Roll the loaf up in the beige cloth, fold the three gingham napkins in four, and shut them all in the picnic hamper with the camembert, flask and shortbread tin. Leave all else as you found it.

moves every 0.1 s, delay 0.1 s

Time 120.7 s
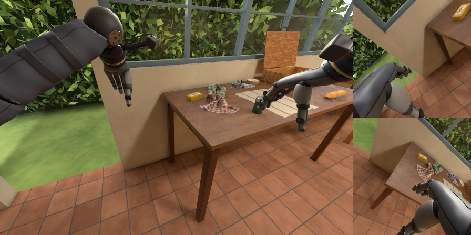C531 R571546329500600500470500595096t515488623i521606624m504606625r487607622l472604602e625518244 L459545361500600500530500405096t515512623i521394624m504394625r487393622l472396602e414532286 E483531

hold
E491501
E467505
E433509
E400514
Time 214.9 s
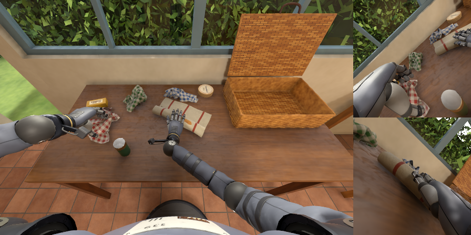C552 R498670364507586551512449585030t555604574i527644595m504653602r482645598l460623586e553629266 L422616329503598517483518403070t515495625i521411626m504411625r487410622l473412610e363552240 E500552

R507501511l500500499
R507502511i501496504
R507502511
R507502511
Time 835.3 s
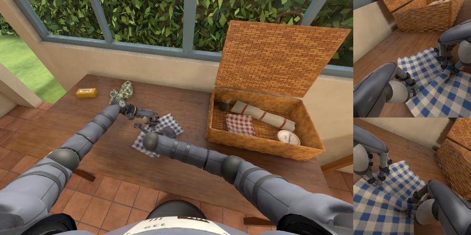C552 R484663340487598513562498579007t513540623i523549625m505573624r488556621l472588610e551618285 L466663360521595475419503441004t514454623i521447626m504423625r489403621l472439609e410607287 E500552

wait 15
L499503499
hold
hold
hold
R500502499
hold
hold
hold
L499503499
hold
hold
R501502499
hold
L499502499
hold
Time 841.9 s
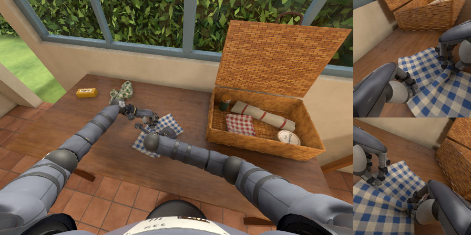C552 R485663340485598514562498579006t512540623i523549625m504572624r488556621l472588609e552619284 L465662360521595476421502439001t513452622i521446626m504426624r488406622l472438609e408607285 E500552

Rt504511496i497490496 Lt502504502i500504499m500501501r500503500l500504500
R500501499501500501500t504513495i497489495 Lt502502502i500506499m500503501r500505500l500506500
R500501500t504510496i497490496 Lr500505500l500506500
Rt505512496i497489496 Lt501499500i499503499m500504500r500505500l500506500
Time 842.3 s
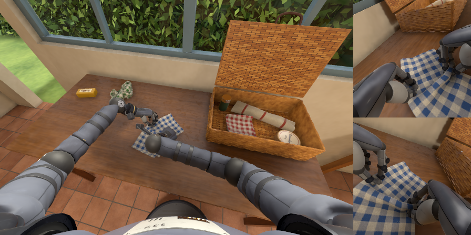C552 R484662340482597516562499579006t512540623i523549625m504572624r488556621l472588609e554619284 L465659360520596478421503439003t513455624i522447626m504427625r488409622l472440610e407607284 E500552

Lt501500499i499502499m500504500r500505500
Rt505513496i497488495m500499500 Lm500504500r500505500
Lt502507500i500496500m500510500r499517501l500494500
R500501500501500501500r500499500 L500499500501500501500t502517500i500486500m499500500r500515500l500484500
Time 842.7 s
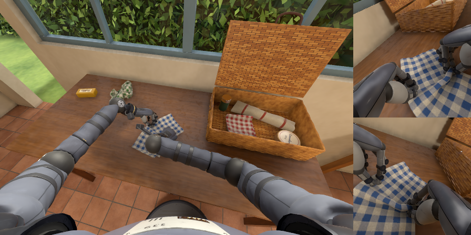C552 R484662340482597517562498579005t511540623i523548625m504572624r488556621l472588609e554619284 L465659360520595478421503439003t513458624i521448626m504432625r488416622l472447610e407607284 E500552

R500500499502500503500m500499500 L501498500503500501500t502522500i500480500m500489500r500502500l500480500e495497499
R501500499503500504500t506513495 L500498499504500502500t500527500i500472500m500482500r500488499l501478501
R501500500503500503500 L500499499504500502500t500528500i500473500m500479501r500483501l499477499
L500500499503500502500t500528500i500472500m500475501r500479500l500478496
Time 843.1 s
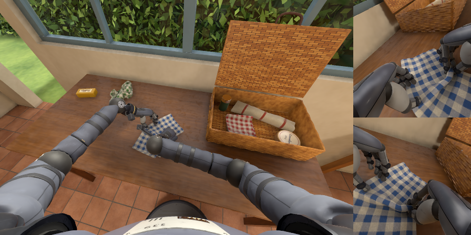C552 R485662340478596519562498579003t511541623i523548625m504570624r488555621l472588609e555620283 L465659360519596482421504439039t515480625i521427626m504425625r487423622l472425610e405606284 E500552

R500500500t506513495 L501500500502500501500i500484500m500479500r500484499l501485495
L500500500501500501500t500509499i500491499m500488499r500487499l501489495
L500500500
hold
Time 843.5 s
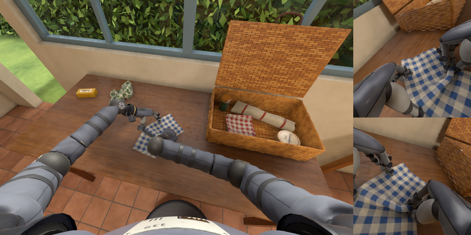C552 R485662340477595520562498579002t510542622i523548625m504570624r488554621l472588609e556620282 L465659360517597485421504439093t515507624i521401626m504399626r487401622l473404606e404606283 E500552

hold
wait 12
L500503500
L500505500
L500506500
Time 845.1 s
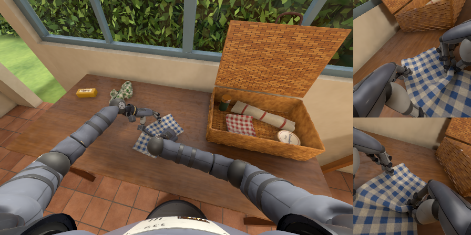C552 R485662340477595520562498579002t510542622i523548625m504570624r488554621l472588609e556620282 L465659360516597485421504439094t515508624i521399626m504398625r487398622l473401605e405606283 E500552

L500505500
L500504500
hold
hold
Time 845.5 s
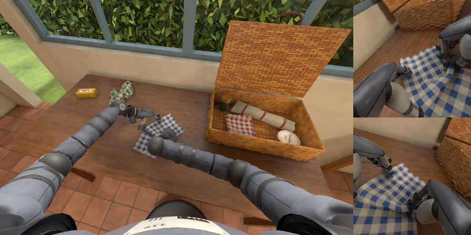C552 R485662340477595520562498579002t510542622i523548625m504570624r488554621l472588609e556620282 L465661360517597485421504439095t515508624i521399626m504398625r487398622l473401605e405607283 E500552

Lt499499500
hold
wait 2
L501500496
L502500494
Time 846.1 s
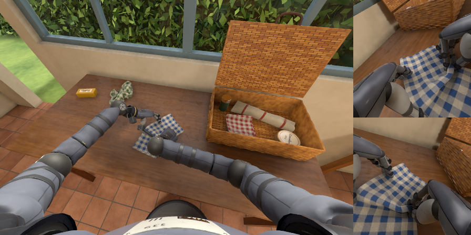C552 R485662340477595520562498579002t510542622i523547625m504570624r488554621l472588609e556620282 L465662360516597485421504439095t515508624i521399626m504398625r487398622l473401605e405607283 E500552

L502502495
L501503498
L501504500
L500504500
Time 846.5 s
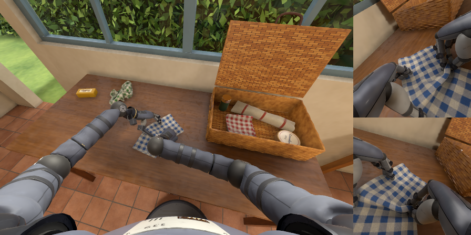C552 R485662340477595520562498579002t510542622i523547625m504570624r488554621l472588609e556620282 L466662358516597485421504439094t515508624i521399626m504398625r487398622l473401605e405608281 E500552

hold
L500502500
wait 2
Lt500494501i500504500m500504500r500504500l500504502
Lm500505500l500505502
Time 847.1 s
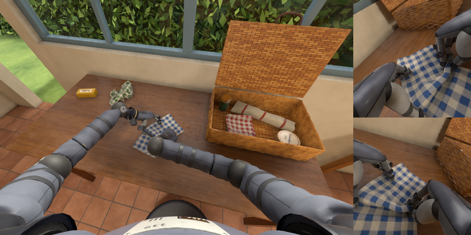C552 R485662340477595520562498579002t510542622i523547625m504570624r488554621l472588609e556620282 L466663358516597485421504439094t515508624i521399626m504399625r487398622l473401605e405608282 E500552

Lt500494500i500504499r500504500
Lt499495500i500503500m500505500r500504500l500503501
Lt499495500i500504500m500505500r500504500l500507502
Lt499494500i500505500m500505500r500505500l500511502
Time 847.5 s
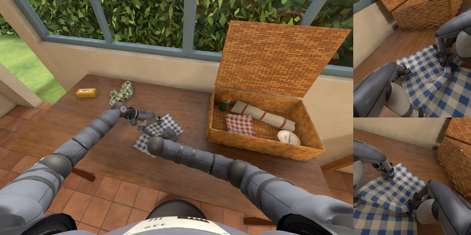C552 R485662340477595520562498579002t510542622i523547625m504570624r488554621l472588609e556620282 L466663358516597485421504439083t516503624i521405625m504404625r487404622l473407607e405608282 E500552

Lt499494500m500505500r500505500
Lt500494500i500504500m500505500r500505500l500506500
Lt500494500i500505500m500505500r500505500l500505500
Lt500494500i500505500m500505500r500505500l500505500
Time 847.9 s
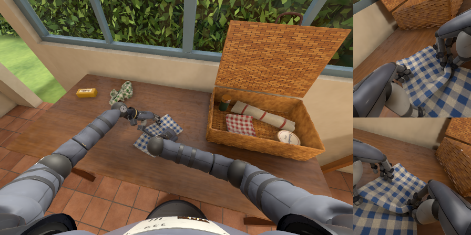C552 R485662340477595520562498579002t510542622i523547625m504570624r488554621l472588609e556620282 L466663358516597485421504439073t516498624i521411625m504410625r487410622l473418609e405608282 E500552

Lt499494500i500505500m500505500r500505500l500505500
Lt499494500i500505500m500505500r500505500l500505500
Lt499494500i500505500m500505500r500505500l500505500
Lt500494500i500505500m500505500r500505500l500505500
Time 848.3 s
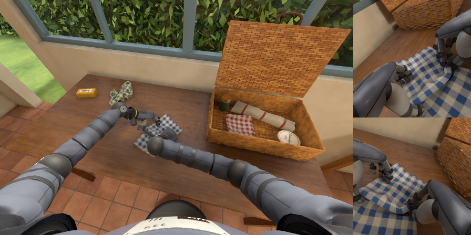C552 R485662340477595520562498579002t510542622i523547625m504570624r488554621l472588609e556620282 L466663358516597485421504439061t515493624i521417625m504415625r488415622l473425609e405608282 E500552

Lt500494500i500505500m500505500r500505500l500505500
Lt500494500i500505500m500505500r500505500l500505500
Lt499495500i500505500m500505500r500505500l500505500
Lt499495500i500505500m500505500r500505500l500505500
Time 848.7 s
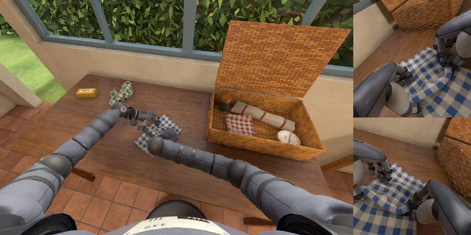C552 R485662340477595520562498579002t510542622i523547625m504570624r488554621l472588609e556620282 L466663358516597485421504439049t516486624i521424625m504421625r488421622l473431609e405608282 E500552

Lt500495500i500505500m500505500r500505500l500505500
Lt500495500i500505500m500505500r500505500l500505500
Lt500495500i500505500m500505500r500505500l500505500
Lt500496500i500505500m500505500r500505500l500505500
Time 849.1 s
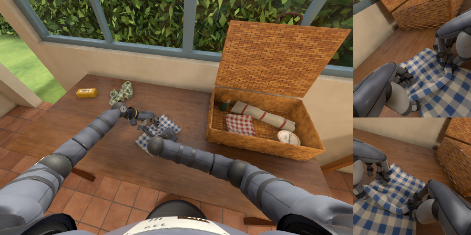C552 R485662340477595520562498579002t510542622i523547625m504570624r488554621l472588609e556620282 L466663358517597485421504439040t515482624i521429625m504426625r488426622l472437609e405608282 E500552

Lt500495500i500505500m500505500r500505500l500505500
Li500506500m500505500r500505500l500505500
Lt499495500i500506500m500505500r500505500l500505500
Lt499495500i500506500m500505500r500505500l500505500
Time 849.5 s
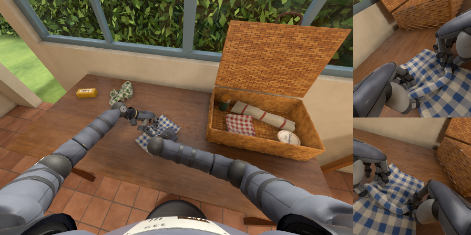C552 R485662340477595520562498579002t510542622i523547625m504570624r488554621l472588609e556620282 L466663358517597485421504439028t516477624i521436626m504433625r488433621l472444609e405608282 E500552

Lt500495500i500506500m500505500r500505500l500505500
Lt500495500i500506500m500505500r500505500l501504500
Lt500495500i500506500m499505500r500505500
Lt500494500i500507499m499505500r500505500
